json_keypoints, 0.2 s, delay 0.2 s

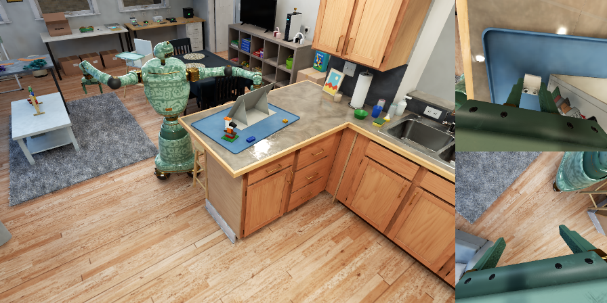R 207 -567 181, 0 0 -100, 0 100 0, 110. L 219 771 43, 0 -1 -100, 89 45 0, 31. Base. Camera 2331 260 1098, -79 10 -60, 12 99 0
{"right": {"points": [207.2, -566.9, 300.7, 207.1, -632.0, 180.8, 207.1, -502.0, 180.7]}, "left": {"points": [218.5, 772.3, 162.9, 241.5, 782.5, 42.9, 196.3, 759.5, 43.0]}, "base": [0.0, 0.0, 0.000]}

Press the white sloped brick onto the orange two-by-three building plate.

{"right": {"points": [207.3, -567.4, 300.5, 207.2, -632.4, 180.5, 207.3, -502.4, 180.5]}, "left": {"points": [278.5, 719.0, 224.7, 288.9, 720.1, 104.7, 269.0, 715.8, 104.7]}, "base": [0.0, -0.1, 0.000]}
